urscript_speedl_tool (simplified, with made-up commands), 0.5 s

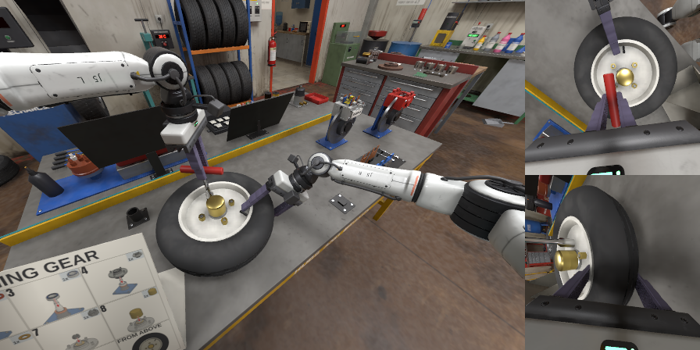R -19 489 344, -70 71 -9, 71 70 9, 94. L -170 334 372, 2 100 4, -8 4 -100, 21. Base. Head 0 43. Camera 1366, 0 68 73, 100 0 0

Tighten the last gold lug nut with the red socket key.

right: speedl(in_tool([0.000, 0.000, 0.000, 0.00, 0.00, 0.00]), a=5)
right: rq_move(87)
left: speedl(in_tool([0.001, 0.001, 0.001, -0.01, 0.04, 2.03]), a=5)
left: rq_move(255)
set_base([0.000, 0.000, 0.000])
set_head([0.00, 0.00])
